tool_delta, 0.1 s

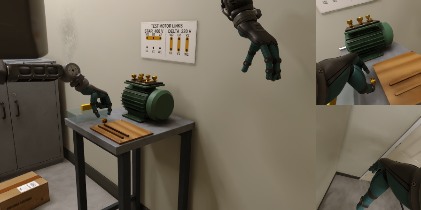R 288 94 733, 2 100 4, 41 3 -91, 96, tips 15 -12 123, 21 106 124, 4 106 125, -13 107 122. L -231 336 1091, 24 94 -24, -72 1 -69, 23, tips 15 -21 124, 15 -74 126, 6 -43 74, -10 -40 66. Base. Camera 370, 1 26 97, 100 -2 0

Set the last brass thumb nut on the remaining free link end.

R500500500 L497500516500500500492t500495500i500506500m500500500r500500500 B500500500
